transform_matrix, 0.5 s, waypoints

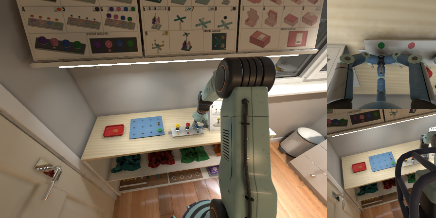R 417 -255 33, 0 -1 -100, 73 68 0, 15, tips 0 -16 133, 13 7 132, -13 7 133. Base. Head -25 42. Camera 48 175 666, 67 -31 -67, -42 -91 0
matrix: -0.684 0.729 0.003 0.417 0.729 0.684 -0.006 -0.255 -0.007 -0.002 -1.000 0.033; gripper: 0.015; thumb: 0.000 -0.016 0.133; index: 0.013 0.007 0.132; middle: -0.013 0.007 0.133
base: 0.000 0.000 0.000
head: -0.435 0.732

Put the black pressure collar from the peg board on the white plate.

matrix: -0.684 0.729 0.009 0.417 0.729 0.684 -0.007 -0.255 -0.011 0.002 -1.000 0.032; gripper: 0.033; thumb: 0.000 -0.024 0.133; index: 0.021 0.012 0.132; middle: -0.021 0.012 0.133
base: 0.000 0.001 0.001
